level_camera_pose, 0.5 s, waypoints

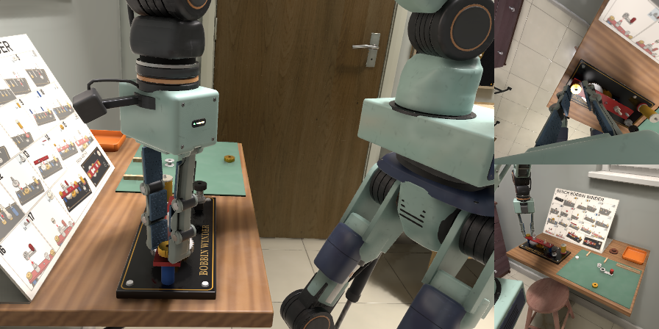R -76 261 429, 0 100 0, -76 0 65, 28. Base. Camera 1137, 3 35 94, 100 -7 0
R481565357500600500424500565028 B500500500

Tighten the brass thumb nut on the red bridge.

R481565357500600500513500599019
